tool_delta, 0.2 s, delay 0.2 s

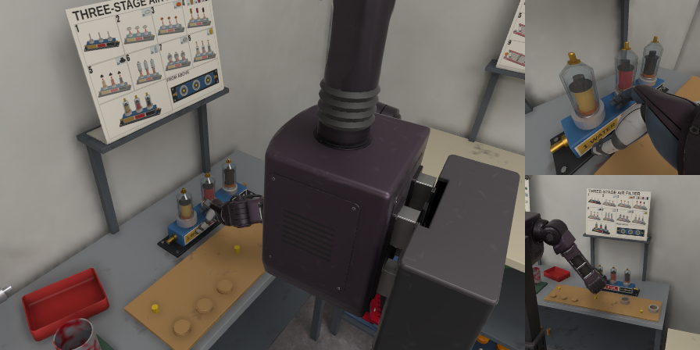R -159 781 878, -68 73 5, 8 0 100, 68, tips 13 -2 105, 20 77 106, 5 81 105, -8 34 56, -18 33 50. Base. Camera 852, 1 58 82, 100 -2 0

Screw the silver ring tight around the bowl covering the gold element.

R533510526509487488501t500500500i500503499m500500500r500500500l500500500
